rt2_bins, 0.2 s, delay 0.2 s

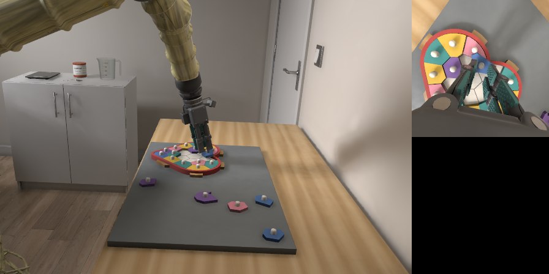R 805 -214 869, 24 -8 -97, -19 -98 4, 23. Base. Camera 163 -1203 1310, 52 79 -33, 84 -54 4

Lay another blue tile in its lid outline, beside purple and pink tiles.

0 128 128 126 127 124 127 203 128 128 128
